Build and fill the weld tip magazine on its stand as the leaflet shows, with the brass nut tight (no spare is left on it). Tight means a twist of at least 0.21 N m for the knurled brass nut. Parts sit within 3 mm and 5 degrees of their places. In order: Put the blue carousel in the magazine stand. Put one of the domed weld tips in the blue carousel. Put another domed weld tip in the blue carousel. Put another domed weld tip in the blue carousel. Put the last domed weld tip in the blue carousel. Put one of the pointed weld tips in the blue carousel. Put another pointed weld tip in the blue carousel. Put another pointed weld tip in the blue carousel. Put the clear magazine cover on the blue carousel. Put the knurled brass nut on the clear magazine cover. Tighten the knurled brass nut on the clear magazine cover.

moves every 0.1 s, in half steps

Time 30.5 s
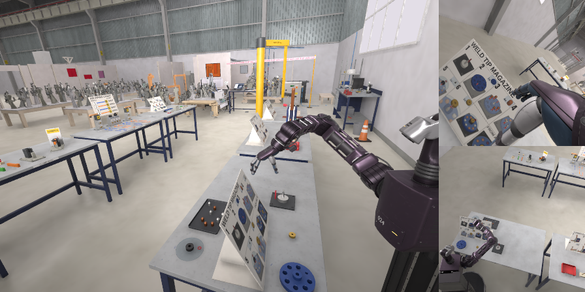C520 R545603447500600500400500503080t513490603i518589604m503590605r489590602l476588586e620565489

R501500498
hold
Ri501500500r500491501l500498501
R502498497m501500500r500464495l502480506
Ri502500500m502500500r502447472l505455497
Rr502459456l506450473
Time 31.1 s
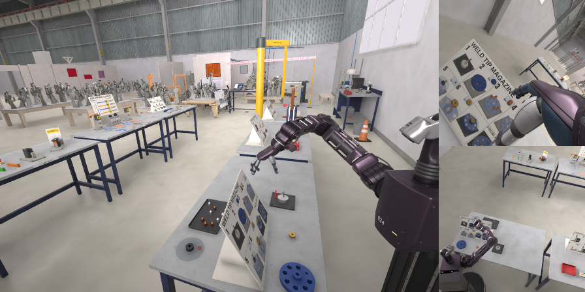C520 R545603447500600500400500503080t513490603i519589604m504590605r490551594l479563591e620565489

Rr502482464l503470461
Rl502491470
Rr500500496l500500487
Rt500501500i500499500m500499500r500501496
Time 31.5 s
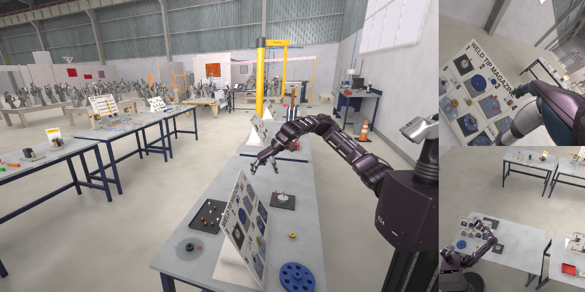C520 R545603447500600500400500503080t513489603i520589604m505590605r492533559l482532553e620565489

R504502484500504500500t500512501i500485501m500488500
R512508463500512500500t500512501
R520514436500524500500t500514501i500488500m500488500
R528522413500538500500t500513500i500490500m500488500
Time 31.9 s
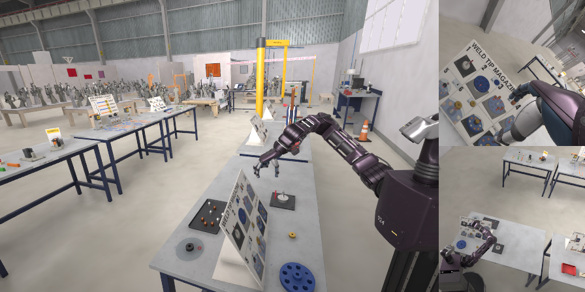C520 R547604440500600500401500512061t513502605i520574605m505577605r491534556l482532551e618562485

R532532403500546500500t500505500i500495500m500489500e461446423
R532542403502552501500t500505500i500496500m500495500e461436398
R530550409500556500500t500505500i500497500m500498500l501501499e462436375
R528556417500556500500t501522497i499490499m500492498r500500498l501501498e466444364
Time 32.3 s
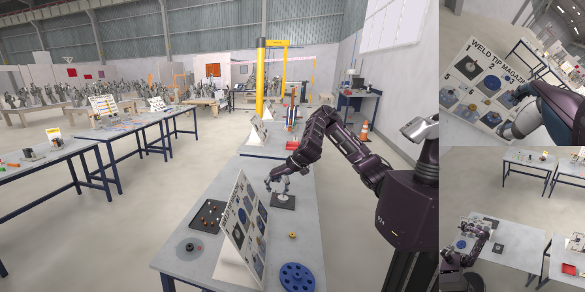C520 R553612422500600500411500545044t513511605i520567605m505568605r492534555l482533550e611550466

R527560423500558500500t500507499i500496499m500495499r500500499l500500499e465462363
R523562430500558500500t500495500i500502500m500501500r500500501l500500501e462484368
R521566434498556499500l500500501e458508380
R519568437499556502500r500500501
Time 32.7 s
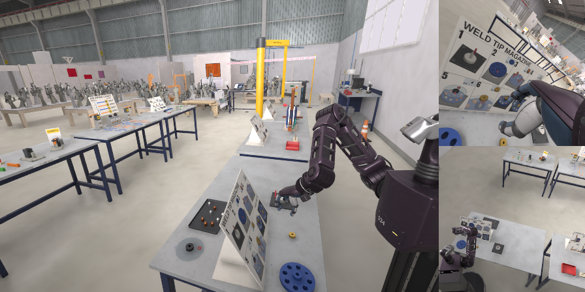C520 R558625407500600500435500576038t513514604i520565605m505566605r492534556l482533550e603546439

R521572438499556502500
R521576438500556500500e442562419
R521584438500556500500e444574425
R520590440500554500500e456576420
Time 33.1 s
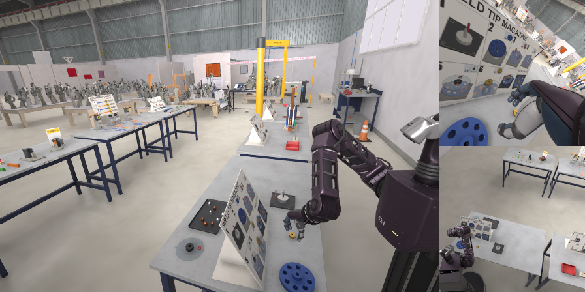C520 R562641395500600500470499595041t513512604i520566605m505566605r492534556l482533550e593557421

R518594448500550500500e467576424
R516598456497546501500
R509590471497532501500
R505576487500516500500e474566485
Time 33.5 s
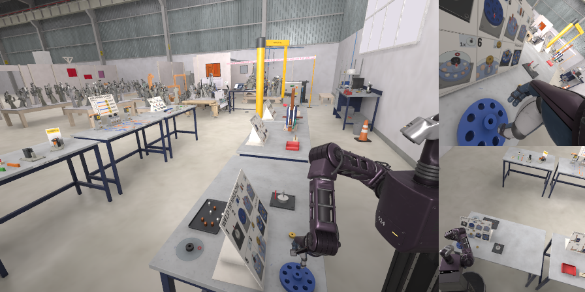C520 R565660386500600500501500600041t513512604i520566605m505566605r492534556l482533550e586573408

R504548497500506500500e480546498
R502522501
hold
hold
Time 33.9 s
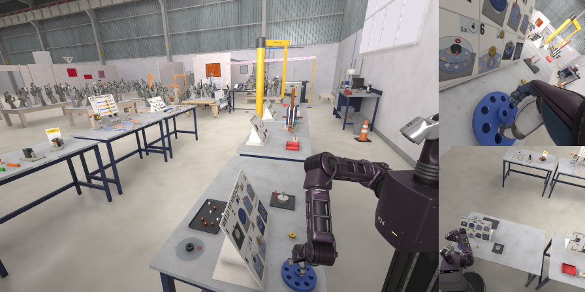C520 R565667386500600500504500600041t513512604i520566605m505566605r492534556l482533550e584579407

hold
hold
R508498507500478500500e497496514
R514498512500456500500e493494528
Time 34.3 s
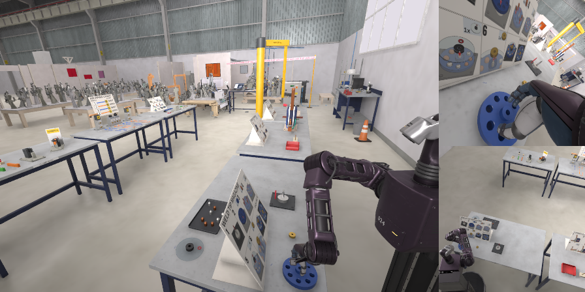C520 R566666387500600500494500600041t513512604i520566605m505566605r492534556l482533550e584578408

R515498513500444500500e493492537
R514498512500444500500e492496539
R513498510500444500500e493498537
R513498510500446500500e493498537
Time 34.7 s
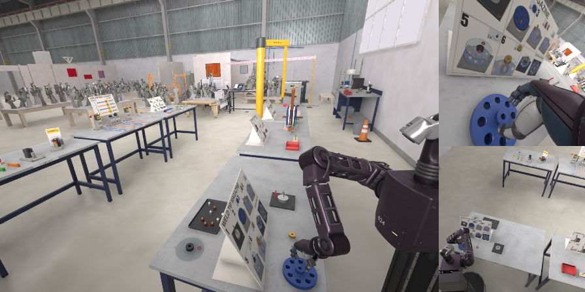C520 R568666389500600500456500590041t513512604i520566605m505566605r492534556l482533550e582577416

R514498512500446500500e495498538
R515498513500448500500e496502536
R511498509500466500500e498502524
Re499500511
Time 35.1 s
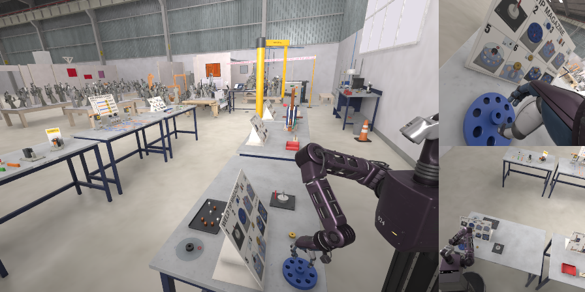C520 R570666392500600500432500574041t513512604i520566605m505566605r492534556l482533550e581577423

hold
hold
hold
R499514502500514500500
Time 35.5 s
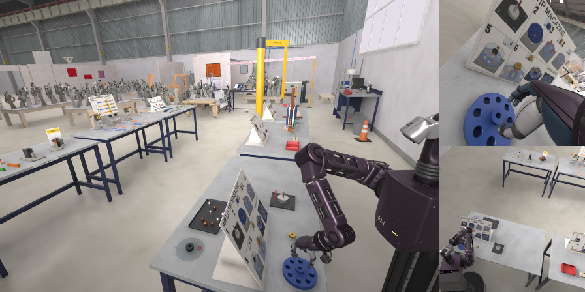C520 R570666392500600500432500574041t513512604i520566605m505566605r492534556l482533550e581577423

R499528502500528500500e494524483
R497536501500536500500e494528474
R497534501502534501500
R499536502502522501500
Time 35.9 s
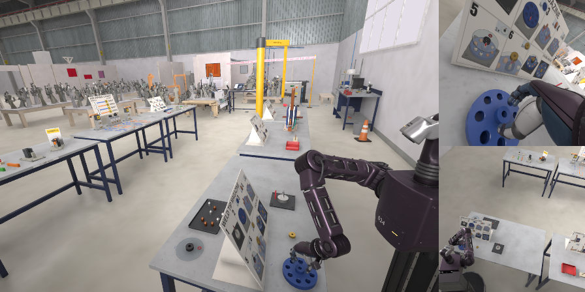C520 R569673392500600500451500587041t513512604i520566605m505566605r492534556l482533550e580582419

R502538501500510500500
R500524500
R501510498
hold
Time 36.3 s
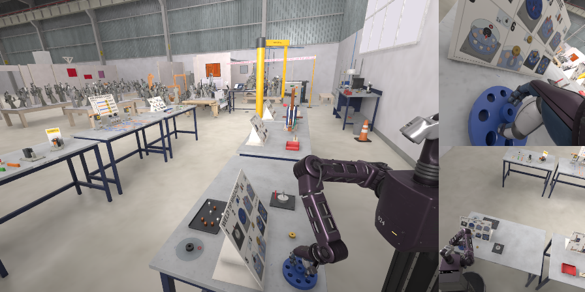C520 R569677392500600500453500588041t513512604i520566605m505566605r492534556l482533550e579587418

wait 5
R503498499
hold
hold
R501500498
hold
Rt500506500i500495500m500496500
hold
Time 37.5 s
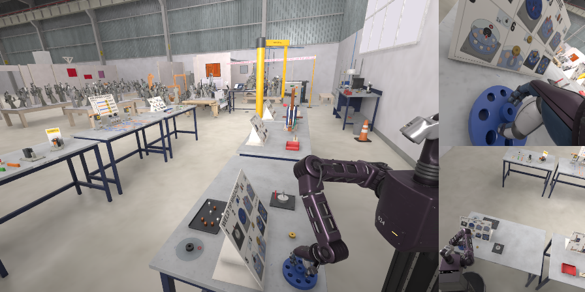C520 R569677392500600500453500588039t513513604i520565605m505566605r492534556l482533550e579587418

Ri500495500m500495500
Rt500504500i500495500m500496500
Rt500504500i500495500m500496500
Rt500504500i501500500m500496500
Rt500499500i500501500m500496500
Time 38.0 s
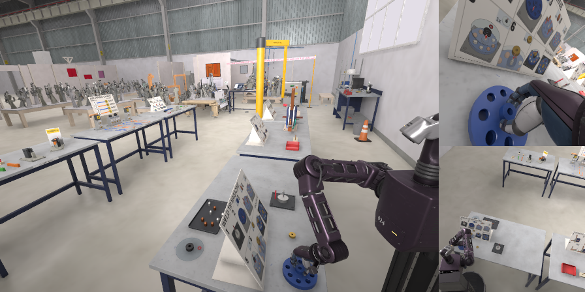C520 R569677392500600500453500588028t513519605i520560606m505559605r492534556l482533550e579587418

Rt500504499i500496499m500499499
Rt501513497i499492498m500495498r500500498l500500498
Rl501500498
R503490499t501514496i499492498m500494498r500500497l501500498
R503474499t501515496m500493498l501500498
R501450498t501516496i499491498r500500498e510458506
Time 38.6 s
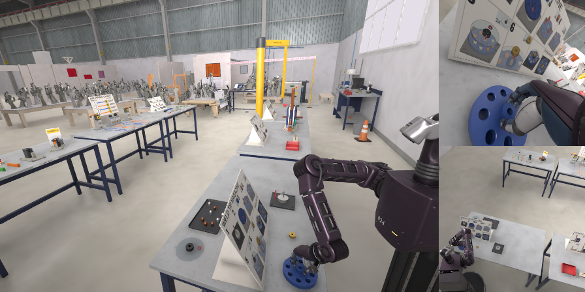C520 R570676392500600500453500588025t513521604i520559605m505559605r492534553l483533548e579585419

R501430498t502518495i498490498m500492497r500500498l500500498e518442505
R503418499t502520494i498489498m500491497r500500498l500500498e524434507
R503418499t502521493i498488497m500490496r500500498e527432509
R503428499r500500498l500500498e527442506
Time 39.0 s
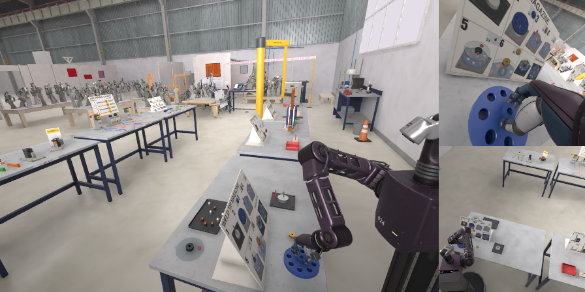C520 R570663392500600500453500588024t513521604i520559606m505558605r492534551l482533545e583572420

R501444498r500500498l500501498e522456506
R501462498e515472502
hold
Rr500501499l500501499
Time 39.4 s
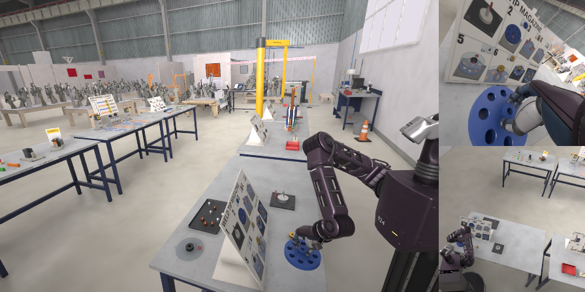C520 R569653392500600500453500588024t513521604i520559606m505558605r492534549l482534543e587566421

hold
hold
R503496499
Rr500501499 B499496501
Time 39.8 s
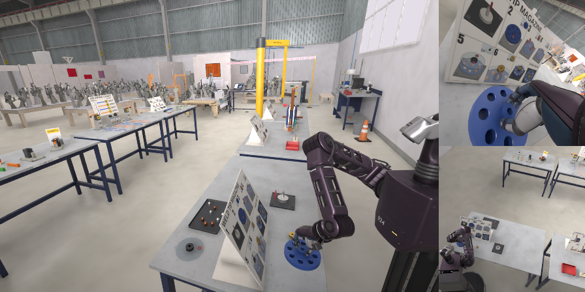C520 R569653392500600500453500588024t513521604i520559606m505558605r492535548l482535543e587566421

B497489504
B495480507
B494473509
B492465511
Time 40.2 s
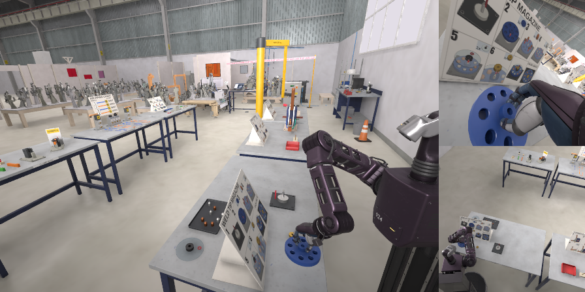C520 R571653397500600500451500587024t513521604i520559606m505558605r492535547l482535543e588566427

B491458513
B489452516
B488447518
B487442520
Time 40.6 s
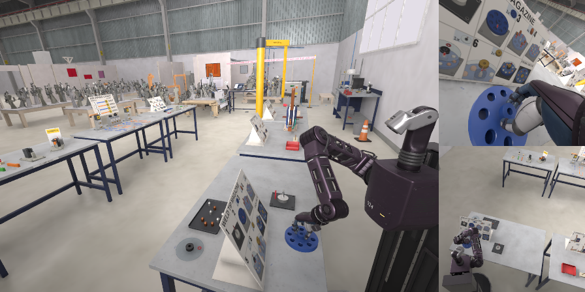C520 R576653413500600500447500585024t513521604i520559606m505558605r492535547l482535543e591566443

B487437521
B486433522
B485432522
B485431522
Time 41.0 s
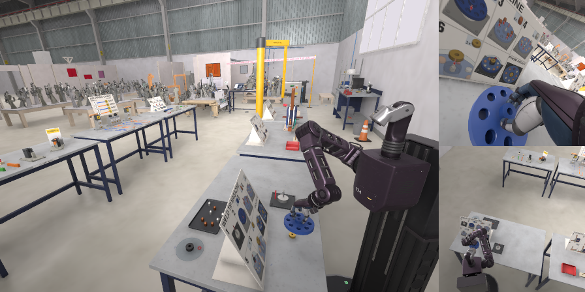C520 R581653434500600500442500581024t513521604i520559606m505558605r492535547l482535543e595566465

B485431523
B485432523
B485433522
B486436521
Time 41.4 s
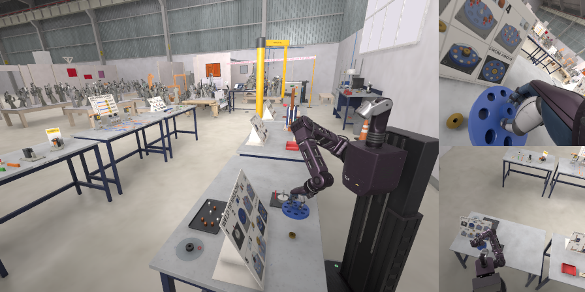C520 R586653457500600500437500577024t513521604i520559606m505558605r492535547l482535543e597566489

B487440520
B487445518
B489451516
B490457514
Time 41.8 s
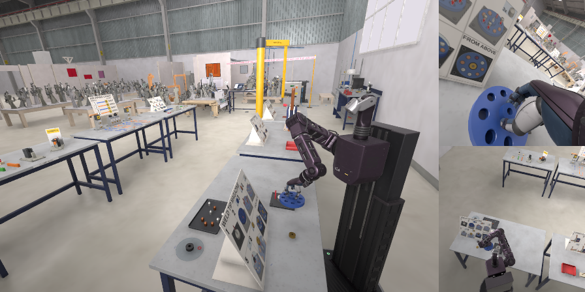C520 R588653475500600500433500574024t513521604i520559606m505558605r492535547l482535543e597566509

B492463512
B493470510
B495478508
B497487505
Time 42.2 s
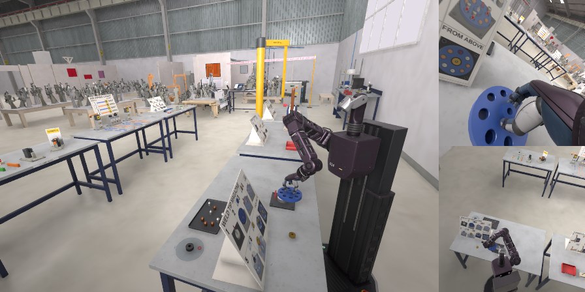C520 R589653486500600500430500572024t513521604i520559606m505558605r492535547l482535543e597566519

B499494502
hold
hold
hold
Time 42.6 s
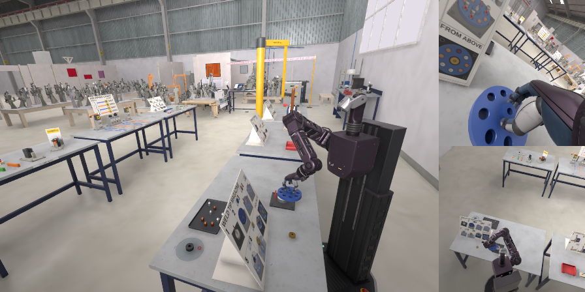C520 R589653488500600500430500571024t513521604i520559606m505558605r492535547l482535543e597566520

hold
hold
hold
hold
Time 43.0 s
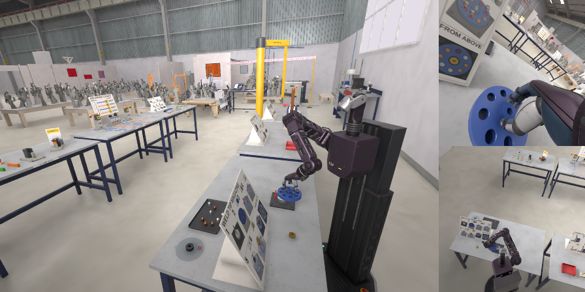C520 R589653488500600500430500571024t513521604i520559606m505558605r492535547l482535543e597566521

R501496507500478500500e492500518
R500496516500456500500e498486529
R500496521500444500500e508470530
R501496519500444500500e511470529
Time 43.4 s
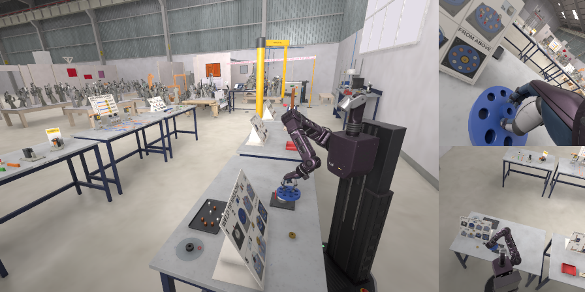C520 R588653490500600500415500552024t513521604i520559606m505558605r492535547l482535543e597563525

R503494515500446500500e503480536
R501496514500446500500e497486542
R499496513500444500500e496490548
R499496513500444500500e486504561
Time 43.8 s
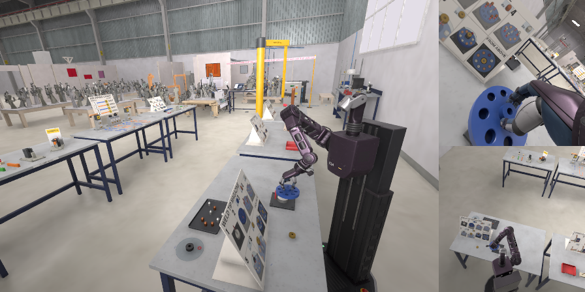C520 R588653493500600500402500521024t513521604i520559606m505558605r492535547l482535543e596560533

R501496514500446500500e479514573
R501496514500446500500e483516575
R499496513500444500500e485524583
R500496512500444500500e485534592
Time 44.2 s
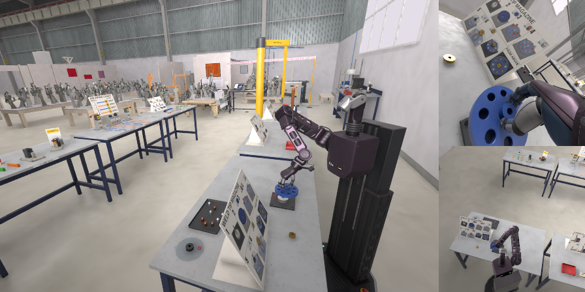C520 R587653496500600501403500477024t513521604i520559606m505558605r492535547l482535543e592563548

R500496512500444500500e485544600
R500496512500446500500e492548599
R499496513500446500500e501548597
R500496512500444500500e509544590
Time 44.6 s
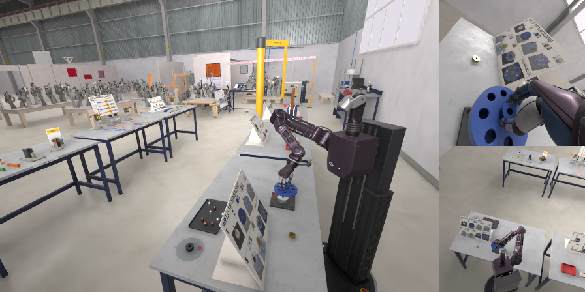C520 R587653499500600501419501442024t513521604i520559606m505558605r492535547l482535543e590573568

R500496512499444502500e514538581
R499496513500444500500e519532573
R500496516500444500500e521524560
R500498516500444500500e521516548
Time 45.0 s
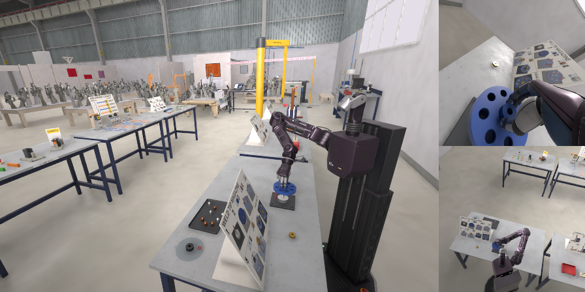C520 R586653502500600501447501415024t513521604i520559606m505558605r492535547l482535543e593579582

R500498516500444500500e520508539
R498496515500448500500e517504528
R499494511499466502500e512498516
R501494503499486502500e505498507
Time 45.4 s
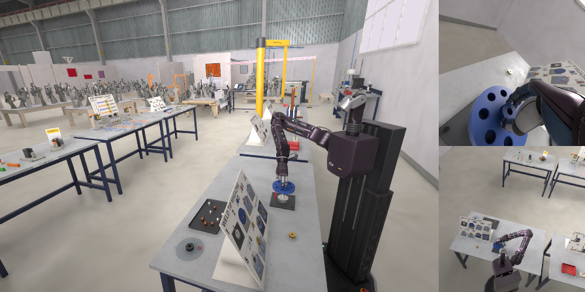C520 R586653505500600500478500403024t513521604i520559606m505558605r492535547l482535543e596581588

R503496499
hold
hold
R505498498500496500500
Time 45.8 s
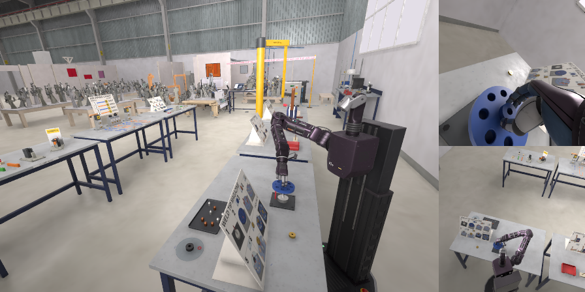C520 R586653506500600500479500402024t513521604i520559606m505558605r492535547l482535543e596581588

R507500499500492500500e501508503
R507506499e499518506
R504510500e498524508
R503514499
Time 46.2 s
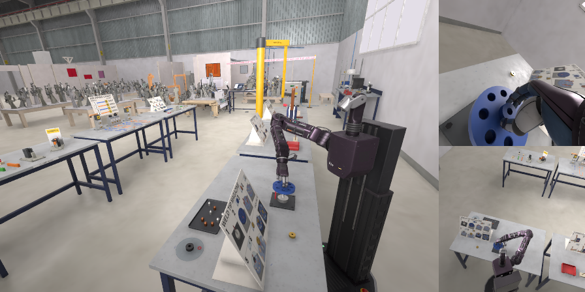C520 R586655506500600500482500402024t513521604i520559606m505558605r492535547l482535543e596584589

R501514498
R504516497
R504518497
R504518497
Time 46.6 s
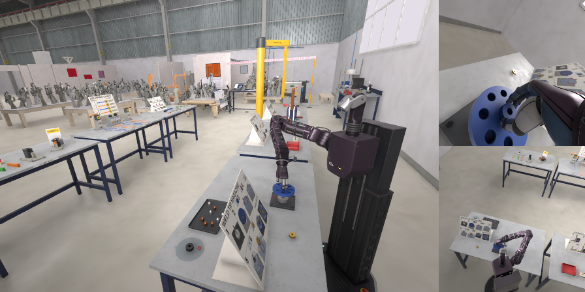C520 R586658506500600500482500402024t513521604i520559606m505558605r492535547l482535543e595587589

R503516499
R503510499
hold
hold
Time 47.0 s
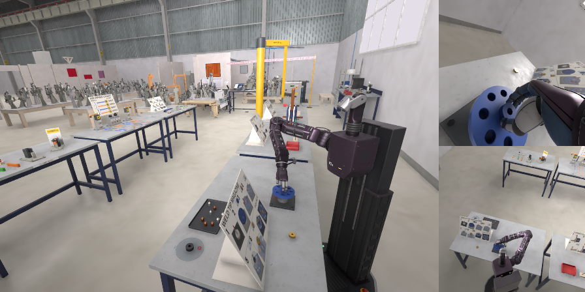C520 R586661506500600500482500402024t513521604i520559606m505558605r492535547l482535543e594589589

hold
hold
R501512498
R501526498
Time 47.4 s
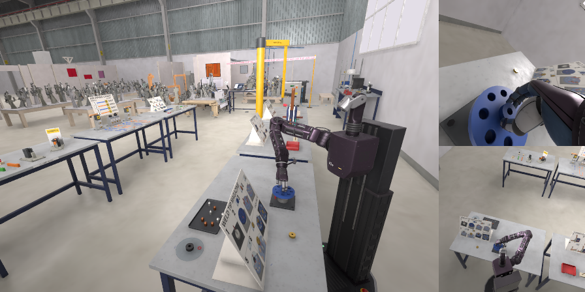C520 R586662506500600500482500402024t513521604i520559606m505558605r492535547l482535543e594589589

R503532499
R503526499
R504520497
R502514497
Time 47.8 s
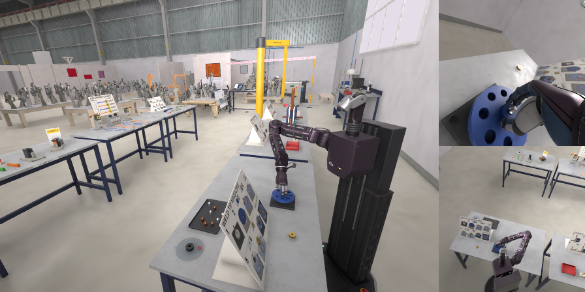C520 R586668506500600500482500402024t513521604i520559606m505558605r492535547l482535543e593594588

hold
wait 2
R503500499t501510498i499494499m500495499
Rt500501500i500499500m500499500
Rt500498500i500502500m500502500
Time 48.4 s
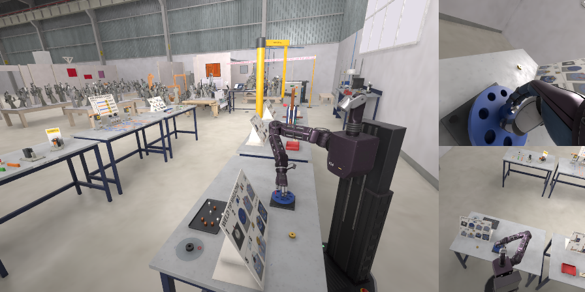C520 R586670506500600500482500402026t513520605i520559606m505559605r492535547l482535543e592595588

Rt500496500i500504500m500504500
Rt500494500i500506500m500507500r500500501l500500501
Rm500506500r500499505l500498504
Ri500502500m500502500r500499504l500499503
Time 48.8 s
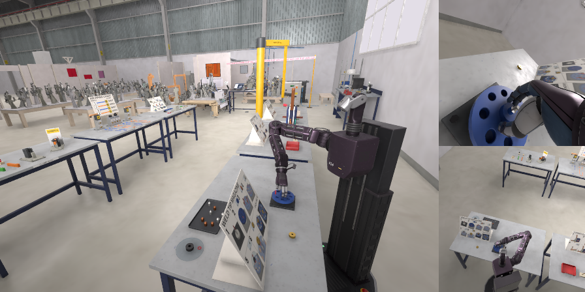C520 R586670506500600500482500402038t513514605i520565606m505566605r492535550l482534545e592595588

Rl501498503
R501486498t499500500r500500502l501499504
R501464498
R501436498e514446508
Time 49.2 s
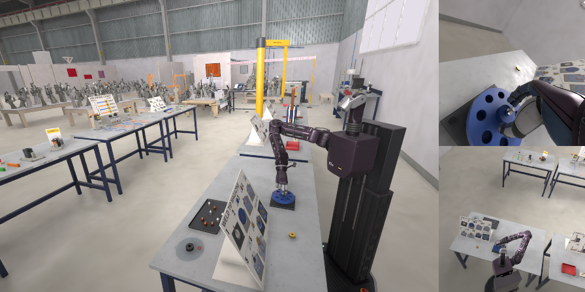C520 R586665506500600500482500402038t512514605i520565606m505565605r492534553l482532549e593593588

R503412499r500500502e522430506
R504398497500506500500
R504390497500512500500
R502388497501516498500r500500501e530460519
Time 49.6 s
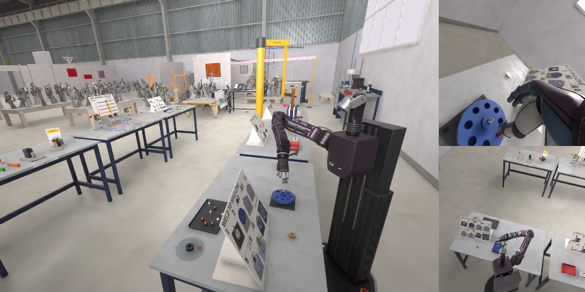C520 R586644506499600500477499403038t512514605i520565606m505565605r492534554l482532550e598580591

R501386498501520498500e530464517
R501386498500522500500e532458513
R502386497500524500500
R504388497502524501500
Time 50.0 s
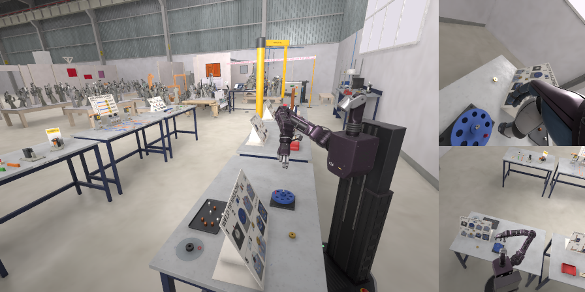C520 R586624506500600500464499407038t512514605i520565606m505565605r492534555l482532550e604571593

R502388497502524501500
R501388498500522500500e532450493
R501394498500520500500e531452490
R502406497500514500500e525460489
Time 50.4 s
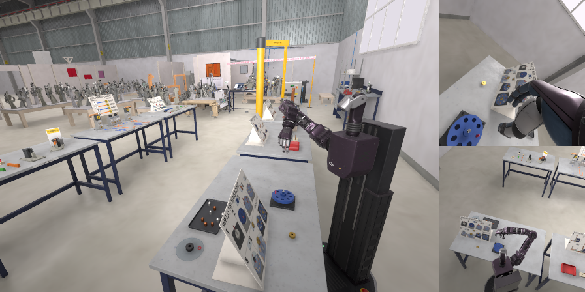C520 R587599506499600500448500414038t512514605i520565606m505565605r492534555l482532550e611561592

R502428497500510500500
R501454498500506500500
R501480498
hold
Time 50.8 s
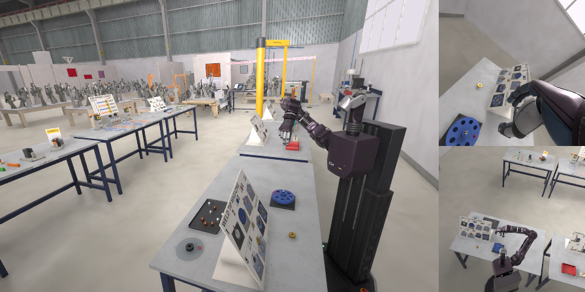C520 R587591506500600500445499416038t512514605i520565606m505565605r492534555l482532550e613558591

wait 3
R499500497
hold
R500500496
hold
